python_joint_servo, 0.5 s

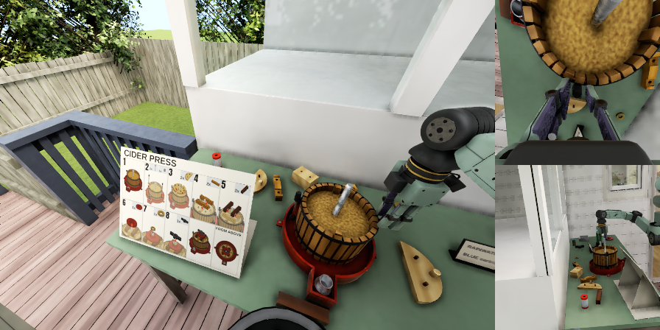R joints 84 104 -73 111 110 -101 -75, 613 -194 958, -1 -1 -100, 96 26 -1, 29. Torso joints 610. Base. Head 22 40. Camera 235 32 1349, 71 29 -64, 38 -93 0
arm.servo_j([1.469, 1.821, -1.274, 1.930, 1.913, -1.763, -1.309])
arm.gripper.move(0.029)
torso.move(0.610)
base.move(0.000, 0.000, 0.000)
head.move(0.385, 0.697)

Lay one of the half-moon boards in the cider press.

arm.servo_j([1.470, 1.837, -1.241, 1.894, 1.934, -1.799, -1.331])
arm.gripper.move(0.030)
head.move(0.382, 0.697)
